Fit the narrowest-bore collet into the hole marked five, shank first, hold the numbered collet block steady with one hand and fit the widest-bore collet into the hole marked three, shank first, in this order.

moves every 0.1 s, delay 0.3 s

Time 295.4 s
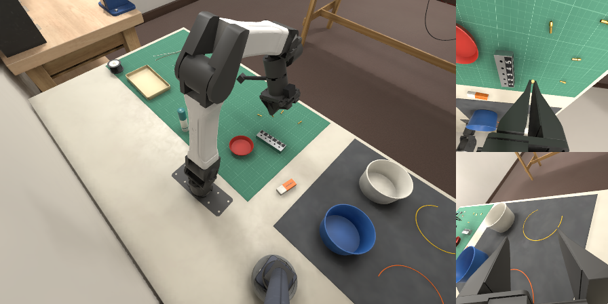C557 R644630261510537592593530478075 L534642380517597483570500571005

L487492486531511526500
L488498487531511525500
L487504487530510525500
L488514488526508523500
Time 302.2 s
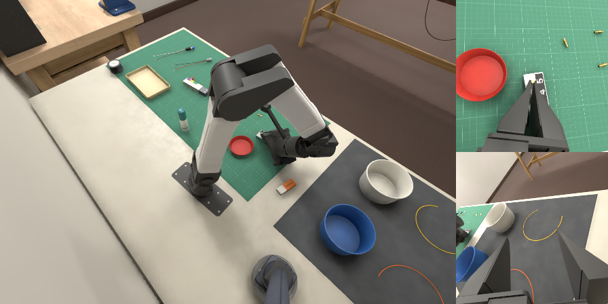C557 R644630261510537592593530478075 L526654371464578552584504554005

L497506500500500501510
hold
hold
L498506499
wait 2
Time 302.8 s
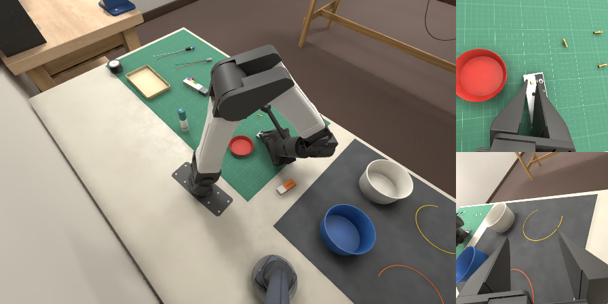C557 R644630261510537592593530478075 L526654371464577552584503554015

R495495505498495495479 L500492501496498497500
R489491512496490490500 L503480504493497492500
R481488520493482483500 L505471510487493484500
R474489527492476477500 L507469516482490476503
R468492532492471472500 L506475521476487471500
R462494537492467469500 L504481523472486468500
R460496538493465467500 L503489525471486468500
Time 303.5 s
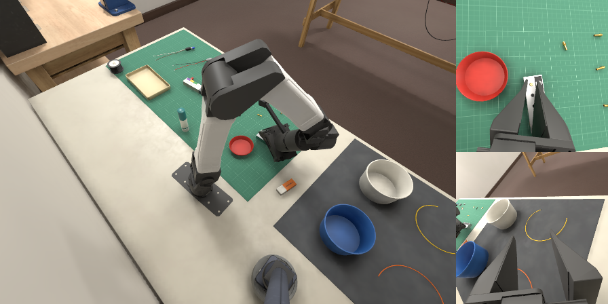C557 R639627266503540592598518489054 L526649373468585542581501558016

R460497538495464466500 L503493525470485467500
R461499538497464467500 L504495526470485467500
R461500538499464468500 L505497528470484466500
R461501539501464468500 L504504528471484467500
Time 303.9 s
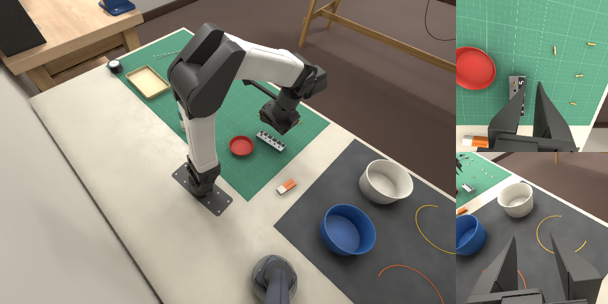C557 R627626278485549586595484526054 L527645380498600507569496572018

R461502539503463468500 L503509526472485469500
R462503540504463469500 L502514523475487472500
R462503540505462469500 L501518520479488476500
R462502540507462469500 L500522514485492483500
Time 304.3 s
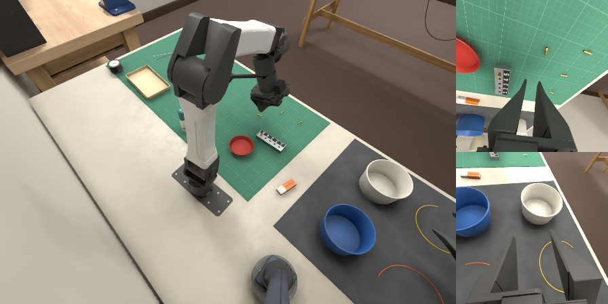C557 R613626291470558576565455561054 L529644389537590476553500585018

R461503540509462469500 L500523508491495490500
R460504540511461470500 L500517504
R460505540512461471500
R460505540512462473500 L500506499
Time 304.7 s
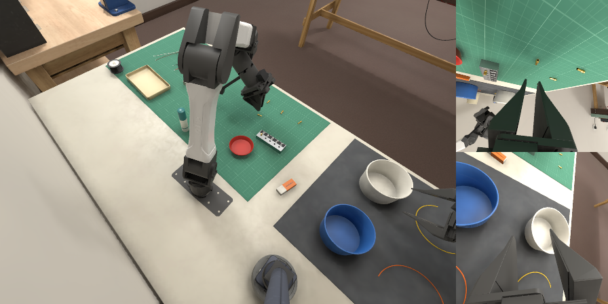C557 R600627305462566564516436575054 L529651394562570464543509590018

R459506540513462474500 L500505498498500499500
R459506540514462474500
R459507540514461474500
R459508540515462475500
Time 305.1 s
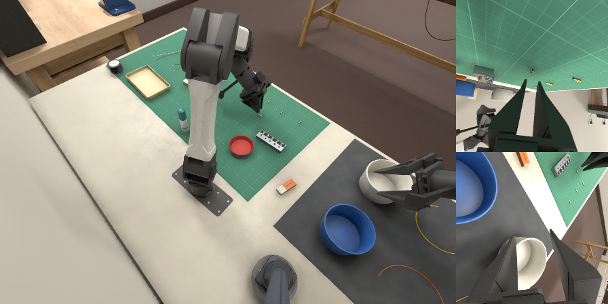C557 R587628318457571556462430560054 L529653395563568464542509590018

R459510540516462476500
R459512539517462477500
R459514539518461478500
R458516539519462479500
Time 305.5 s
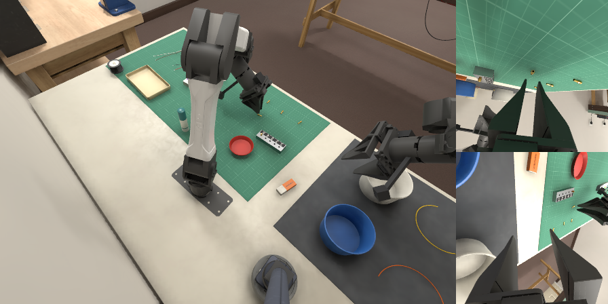C557 R573630332456574550423440521054 L529653395563568464542509590018

R458518539520462479500
R458520540521463480500
R459523541521464482500
R464526537519468485500
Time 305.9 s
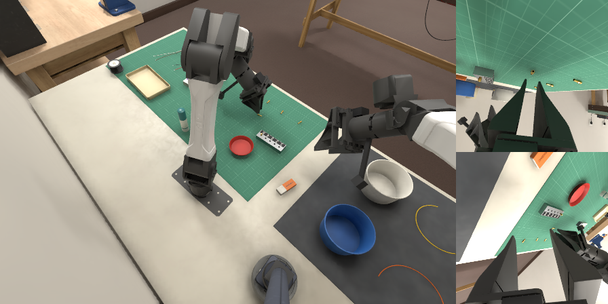C557 R560634346453575547412463472054 L529653395563568464542509590018

R471528531516474487500
R480529520511482491500
R488528511506489494500
R494520506
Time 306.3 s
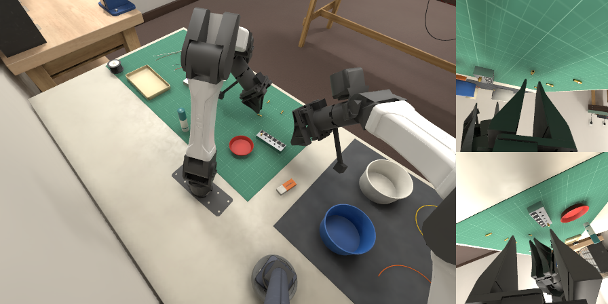C557 R547641359449573546426491433054 L529653395563568464542509590018

hold
hold
hold
R495503498501500500500 L502506497
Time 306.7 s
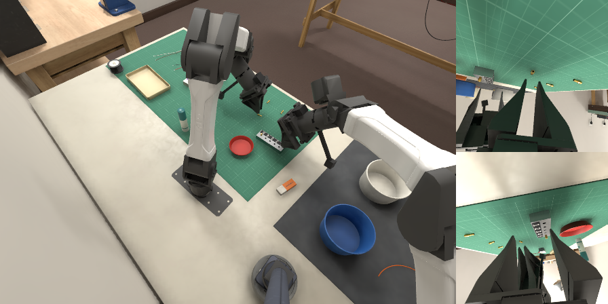C557 R543647362448573545435500424054 L529653395563568464542509590018

R492500496503500501500 L503509496
R490504493503500502500 L503512495
R489505492504500502500 L502513496
R488502495505499503500 L502511496497500500500
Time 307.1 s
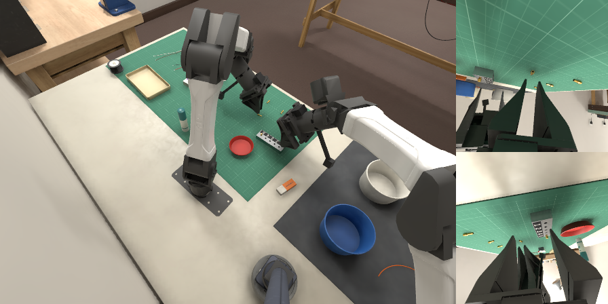C557 R542648362448572546435501424054 L529654395564568464542509590018

R489499497505499504500 L502509496
R492496499505499504500
R495497499
L502504497
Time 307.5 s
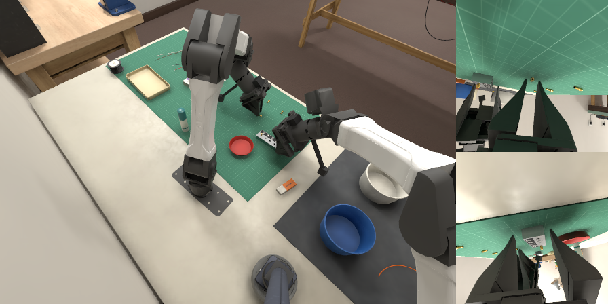C557 R539653360446570546436501423054 L529657394563568463542510590018

hold
hold
R496493499501499501474 L501503498499500499482
L501502499
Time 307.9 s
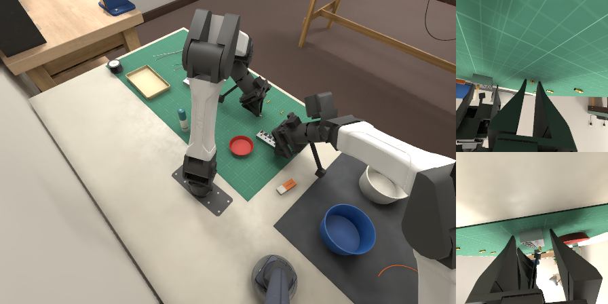C557 R539654360445569548436502423054 L529657395563568463542510590018

L501501499
R497493499 L501501500500500500500
hold
R496493499501500501495 L501501500
hold
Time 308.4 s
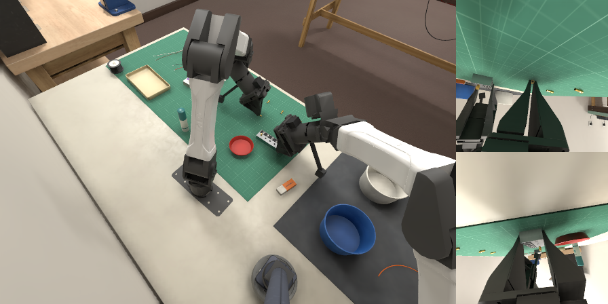C557 R539654360445569548436502423032 L529657395563568463542510590005

hold
L500490499498497502500
L500478497495493504500
L499470493490487508500
R497493499 L499467489485481511500
L498471482479475515500
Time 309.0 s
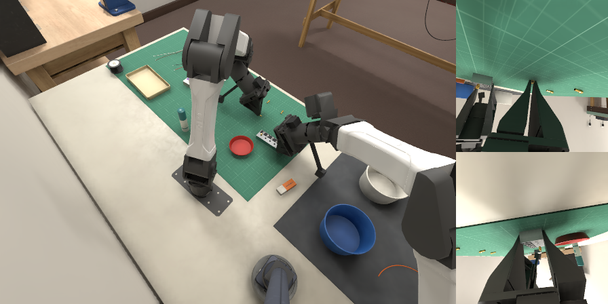C557 R539654360445569548436502423032 L529656394563568463539514591005

L497475476475470517500
L498478476473468518500
L499481477473468518500
L501484478473468518500
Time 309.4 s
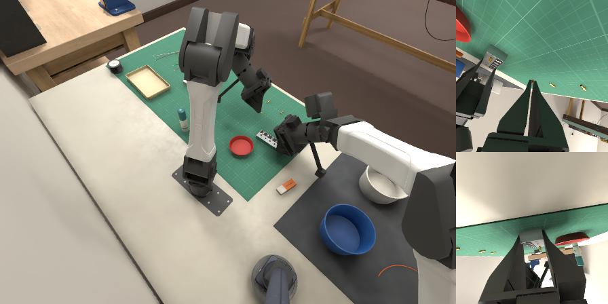C557 R539654360445569548436502423032 L528647388562569464510540591005

L502486479473468518500
L501487481474467517500
L500488483474466517500
L501490483474465517500
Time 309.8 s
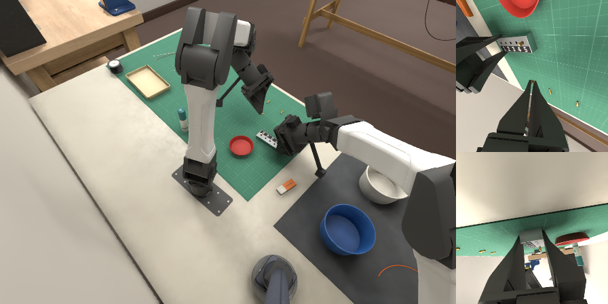C557 R539654360445569548436502423032 L529641382562570465467563570005

L502491483474465516500
L503492484474466516500
L504493485474466516500
L505494486474466516500
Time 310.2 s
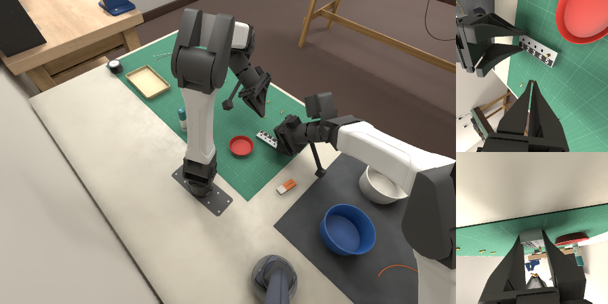C557 R539654360445569548436502423032 L530638376562572468434570527005

L505496487474465516500
L504498489474465516500
L504501490474465515500
L505504490474466515500
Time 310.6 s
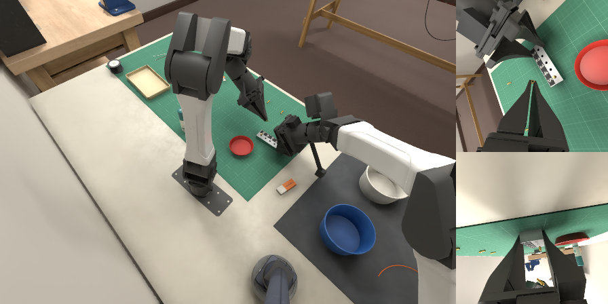C557 R539654360445569548436502423032 L532636371561573469421557477005

L506507489474467515500
L505511491474467515500
L504515491475467515500
L503519492478471513500
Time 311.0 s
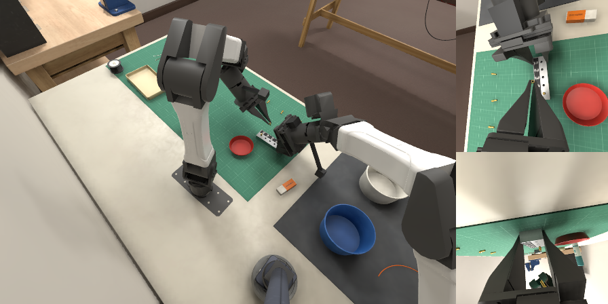C557 R539654360445569548436502423032 L534636367561574470432529433005

L502522493482475511500
L500524494488483508500
L500523495492490505500
L499516497
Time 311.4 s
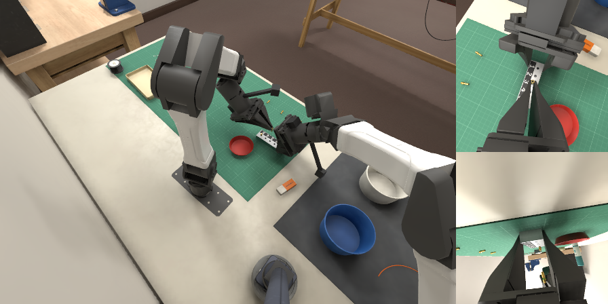C557 R539654360445569548436502423032 L535642365560575471458498409005

L499510498498498502500
hold
hold
L499505500498499500500
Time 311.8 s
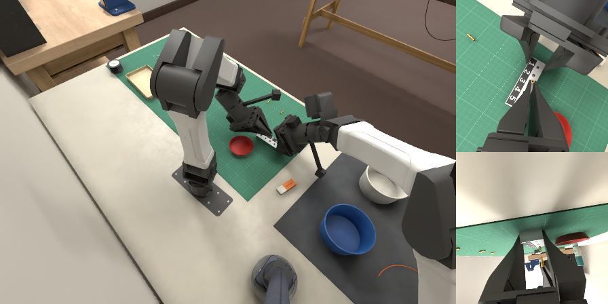C557 R539654360445569548436502423032 L535647364560575472467491406005

L499506501
L499508501497498499500
L499509500497498500500
L499509500497498500500
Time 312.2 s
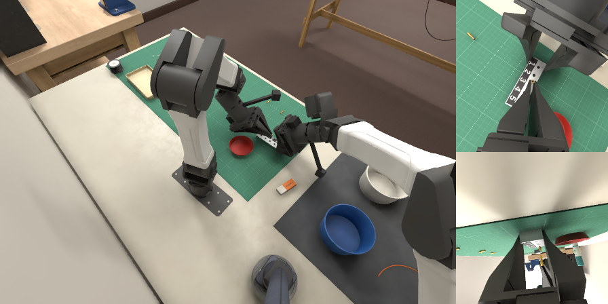C557 R539654360445569548436502423032 L535648365560575472467491406005

L500508500497499500500
L500507500
hold
L500503500
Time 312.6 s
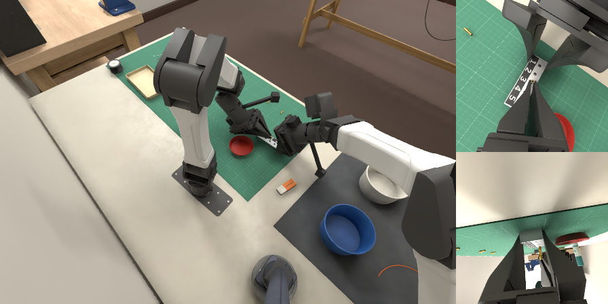C557 R539654360445569548436502423032 L535650365560575471468489406005

hold
hold
hold
L500503499
hold
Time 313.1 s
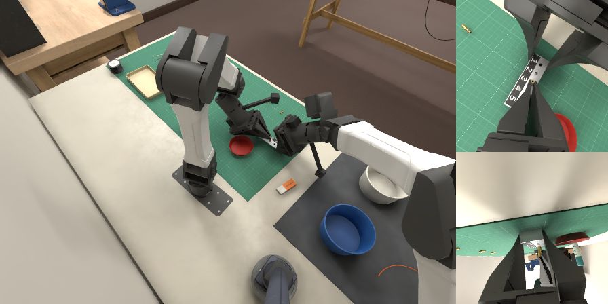C557 R539654360445569548436502423032 L535651365560575470468488406005

L500504499
L500504500
L500505499
L500505499498499499500
L500505499
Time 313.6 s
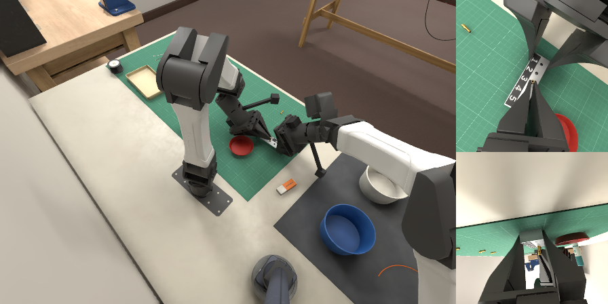C557 R539654360445569548436502423032 L535652365560575471468488406005

L500505499
L500505499499499500500
L499506499
L499506499
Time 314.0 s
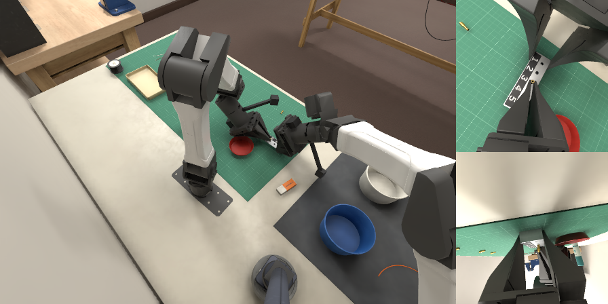C557 R539654360445569548436502423032 L535653365560574470469488406005

hold
hold
L499506498499499500510
hold
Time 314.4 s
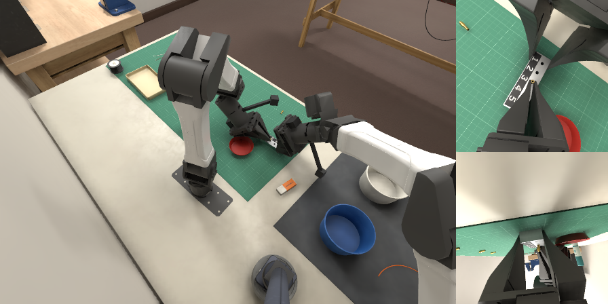C557 R539654360445569548436502423032 L535653365560574470469488406005

R496493499501499502500
L499506500
R495493497
hold
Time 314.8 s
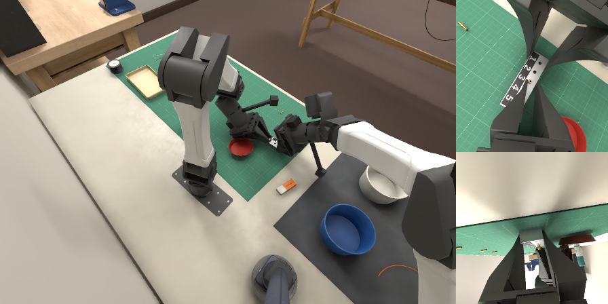C557 R539654360446569549435503424032 L535653365561574470469488406015

hold
R495494497501498502516
hold
hold
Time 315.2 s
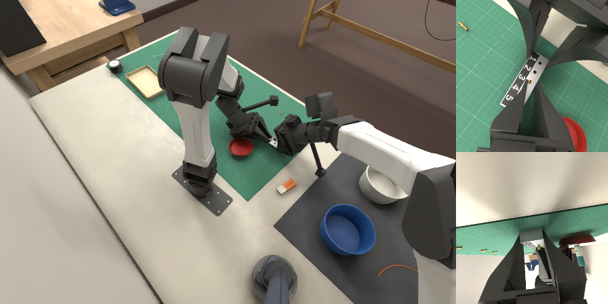C557 R539654360446569549435503424032 L535653365561574470469488406015

hold
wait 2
R499489497501499501500 L500500500500500501500
R505483496500501501500 L502489501501501502500
R513475489500502501500 L503480502503504504539
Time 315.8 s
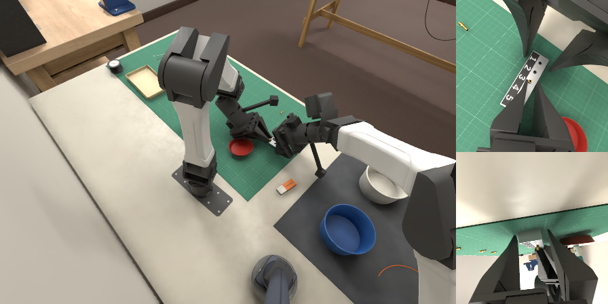C557 R539654360445568548435502424048 L535653365561574470469488406015

R522468480500504500500 L504474503507509508500
R532464471500506499500 L504477503510513512500
R539464463500507499500 L502486501511516517500
R541467456500507500500 L501494500512517519500
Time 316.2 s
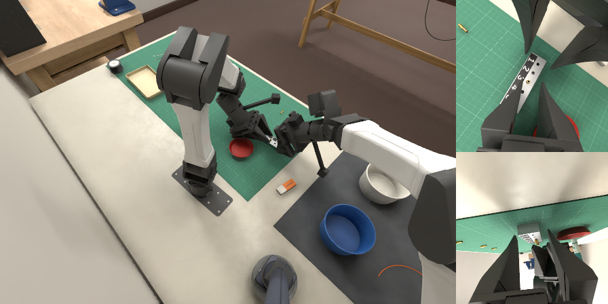C557 R542648357446568549434502425048 L536649364556577468465487407049

R540470452499506501500 L501498501513518519500
R535475454499505501500 L501501502512517517500
R529480460499504501500 L501504502511515514500
R523486467 L500508501508512511500
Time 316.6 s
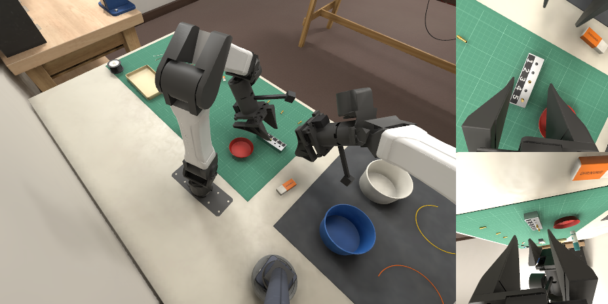C557 R555637345450568554429503430048 L536646364533590471450490414054

R518490475499502500500 L499512500506508508500
R512493483 L499512499504505506500
hold
hold
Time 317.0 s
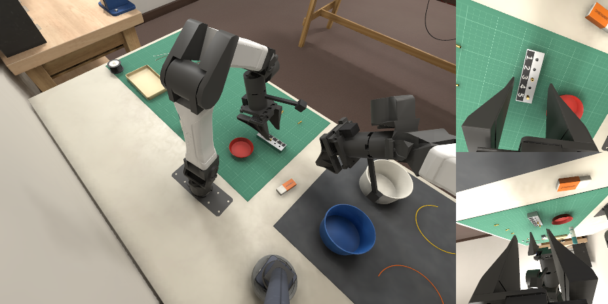C557 R563631334452568555426502433048 L536648365516596477440491421054

hold
L499508499
L499513500500501501500
L499518500500501502500
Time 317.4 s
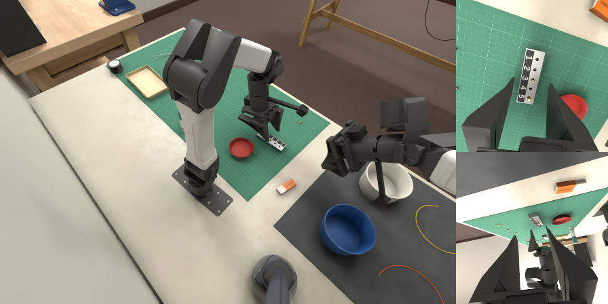C557 R565630333452568556425502434048 L536649365514597479438492422054

L499521500500502502500
L499521500
L499520500
L499515499
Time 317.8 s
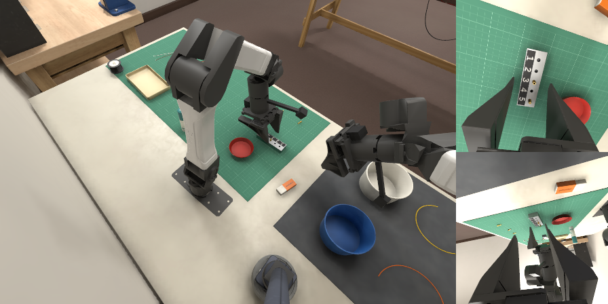C557 R565630333452568556425502434048 L536653365513597479438492422054

L499512499500501502500
hold
L498506498
hold
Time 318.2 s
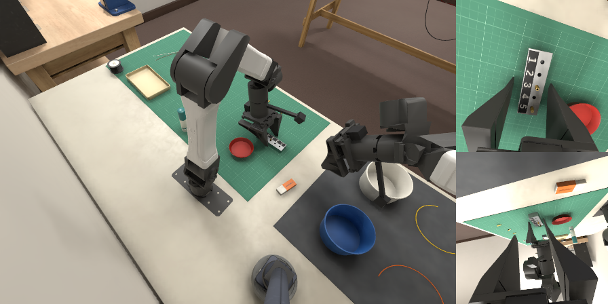C557 R565630333452568556425502434048 L537658366513597479437492422054

hold
L499504498500501501465
hold
hold
hold
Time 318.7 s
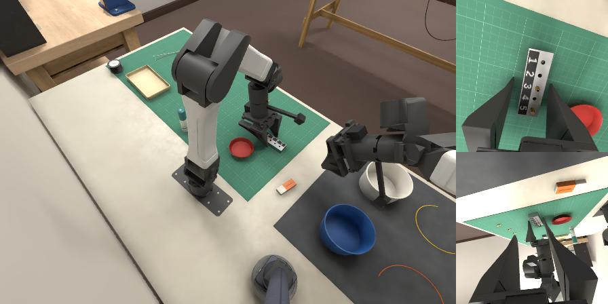C557 R565630333452568556425502434048 L537658366512597479437492423050

hold
hold
L496490501501500500500
L491475503502500500500
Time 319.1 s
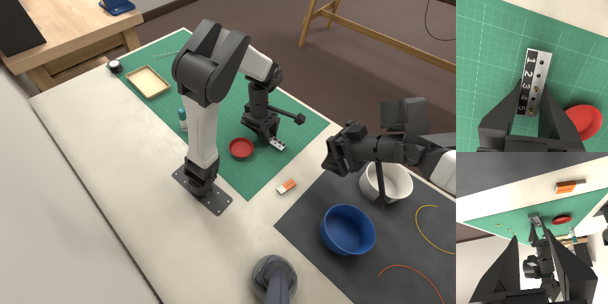C557 R565630333452568556425502434048 L537658366512597479437491423032

L479462502505499502500
L469454502507497503500
L454453498507493504500
L443456494506489505500
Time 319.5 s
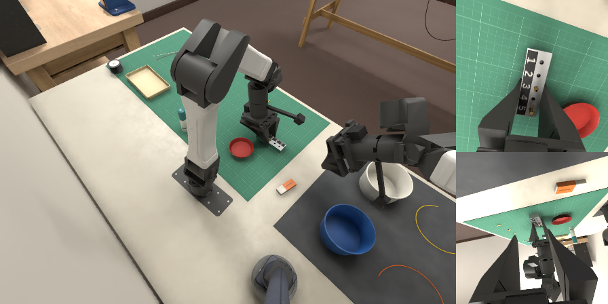C557 R565630333452568556425502434048 L534655365511597478437490423032

L434462491505485505500
L430469488503482504500
L429477484501480503500
L430483482500479501500
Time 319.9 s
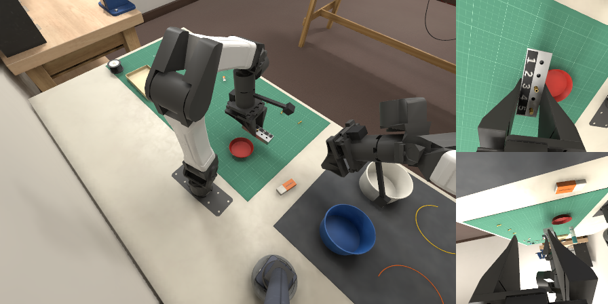C557 R565630333452568556425502434048 L518641364506599487446492416032

L433488481500480500500
L435492482500481498500
L436495486501483497500
L436497490502485495500
